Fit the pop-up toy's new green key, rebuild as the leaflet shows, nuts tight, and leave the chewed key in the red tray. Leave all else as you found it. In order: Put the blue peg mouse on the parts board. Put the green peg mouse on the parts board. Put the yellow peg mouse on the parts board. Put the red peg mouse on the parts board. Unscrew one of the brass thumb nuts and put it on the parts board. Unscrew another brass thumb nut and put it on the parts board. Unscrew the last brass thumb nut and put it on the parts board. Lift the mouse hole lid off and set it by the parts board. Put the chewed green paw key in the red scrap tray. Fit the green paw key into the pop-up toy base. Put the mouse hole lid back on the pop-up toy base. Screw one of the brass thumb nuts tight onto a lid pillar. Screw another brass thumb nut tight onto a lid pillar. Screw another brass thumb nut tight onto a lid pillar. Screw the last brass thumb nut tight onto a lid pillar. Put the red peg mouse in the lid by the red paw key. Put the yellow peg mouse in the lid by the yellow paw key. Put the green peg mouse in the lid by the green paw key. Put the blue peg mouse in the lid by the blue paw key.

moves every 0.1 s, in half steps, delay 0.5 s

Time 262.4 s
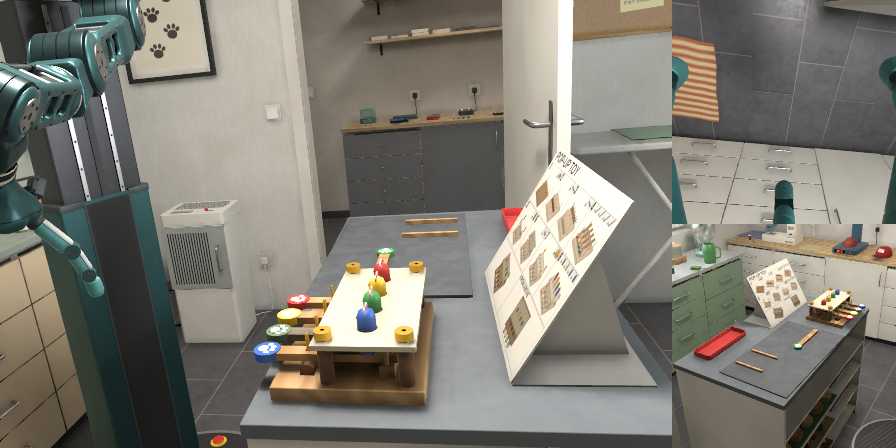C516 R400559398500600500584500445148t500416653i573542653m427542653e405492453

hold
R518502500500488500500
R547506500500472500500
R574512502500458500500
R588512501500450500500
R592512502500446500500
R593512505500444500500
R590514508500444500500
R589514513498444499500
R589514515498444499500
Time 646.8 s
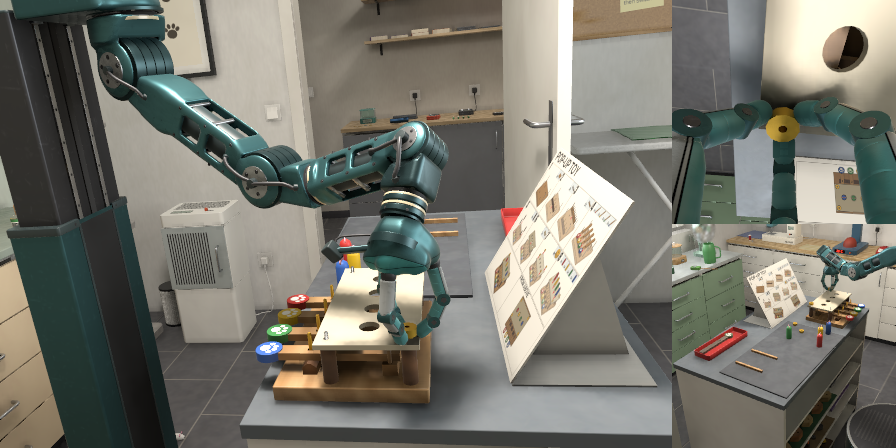C516 R515590421501600500562499578020t500480651i515509651m485509651e470540470

R499500501500426500500t500498500i502501500m498501500
R499500501500410500500
R499500501500392500500
R499500501499382501500i502501500m498501500
R497500500499378501500t500499501i501501501m499500501
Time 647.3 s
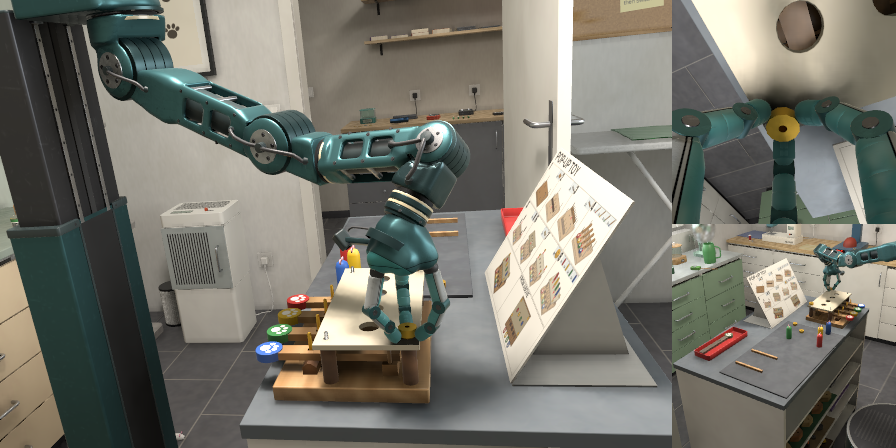C516 R515589421501600500586499550023t500479652i517510652m483510652e475529466

R499500499499378499500t500503501i497498501m503498501
R499500499500378497500t500504501i497498501
R499500499499410499500t500505500i496498500m505497500
R499500499500458500500t500502499i498499499m503498499
R499502501500520500500t500505497i493496496m507496496
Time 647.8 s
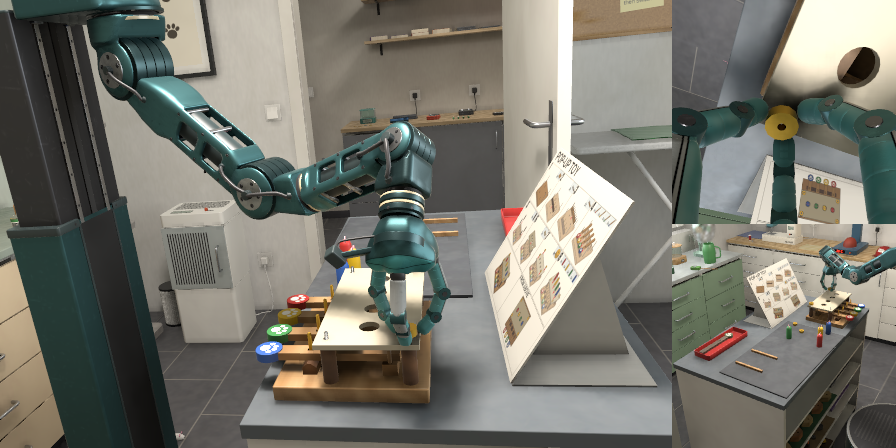C516 R515589421500600501518499598027t500477652i519511652m481511652e465549473

R499502501503576500500t500506497i491495495m509495495
R499500501501610501500t500507497m509495495
R500500500500622500500
R500500500499624501500t500508497i492495496m509495495
R499500501499624501500t500508496i490494495m510494494
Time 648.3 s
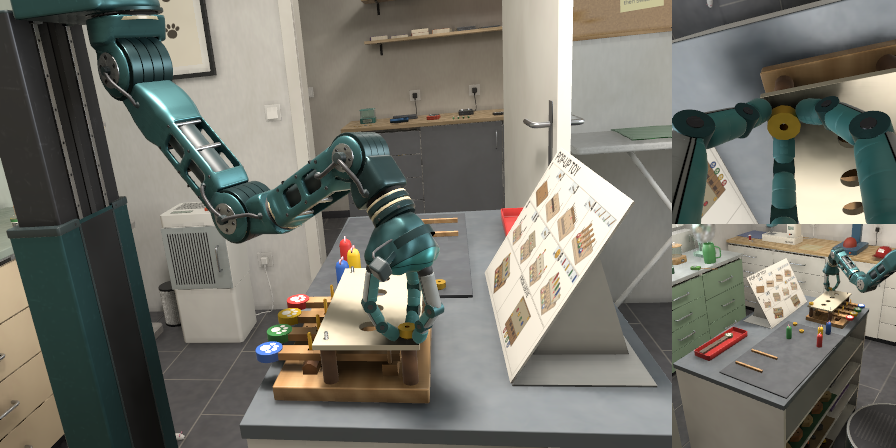C516 R515589421500600500438500579022t500480653i517510653m484510653e456556473

R499500501500612503500t500509496m511493494
R499500501501596501500
R500498500501586501500t500508497
R499498501500562500500t500504499i495497498m505497498
R499498501500530500500t500499500i499500500m499500500
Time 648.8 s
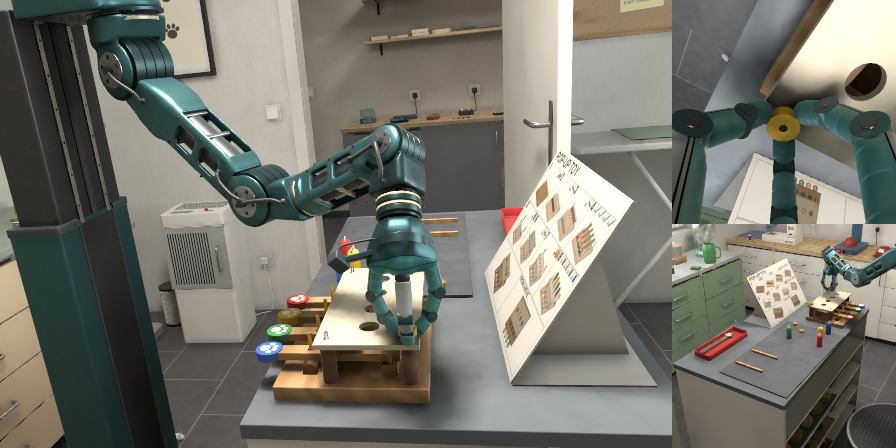C516 R515590421501600501523499597020t500480652i516509652m485509652e465548473

R499500501500488500500i501500500
R499500501500450500500t500498500i501501500m499501500
R499500501500426500500t500498500i502501500m499501500
R500500500500410500500t500497500i502501500m498501500
R500500500500394500500t500499499m498501499
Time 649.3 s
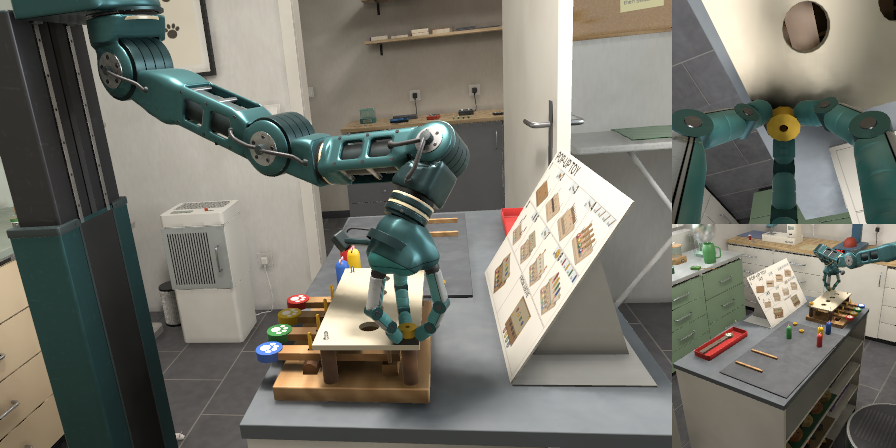C516 R515590421500600500588500548020t500481652i516509652m484509652e475528466

R499500501500384500500t500499500i503501500m497501500
R497500500499378499500
R499500499499378499500t500503501i496498501m503498501
R499500499499378499500i496498500
R499500499499406499500t500504500m504497500
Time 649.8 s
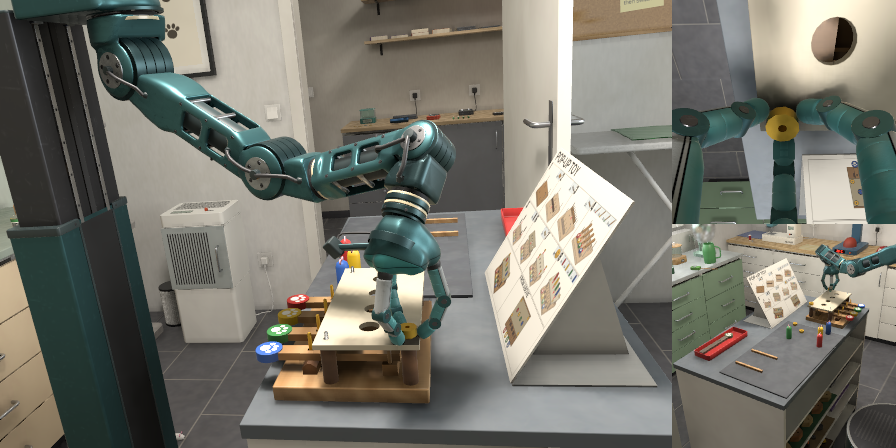C516 R515589421500600501558499581026t500477652i518510652m482511652e470540470

R500500500499452499500t500501499m502499499
Rt500504498i494497497m506497497
Rt500507497i489494495m510494495
Rt500509496i487493493m512493493
R500500500501526501500m511494494
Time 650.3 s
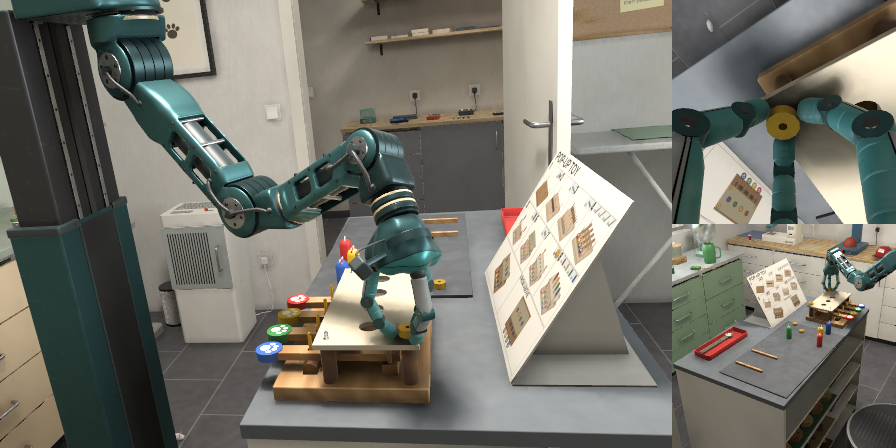C516 R515589421500600500455499590025t500478653i517510653m482511653e457555473

R500500500501574501500
R500500500500608500500
R500500500500620500500
R499500501500622500500
R500500500500622500500
